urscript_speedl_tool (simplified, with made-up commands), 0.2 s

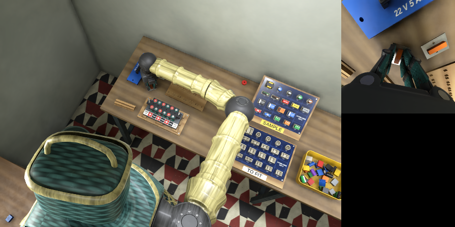R -92 1447 704, 0 100 0, 95 0 32, 23. Base. Camera 2269, 1 94 35, 100 -1 0

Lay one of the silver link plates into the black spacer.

speedl(in_tool([0.000, 0.000, 0.000, 0.00, 0.00, 0.00]), a=5)
rq_move(255)
set_base([0.000, 0.000, 0.00])
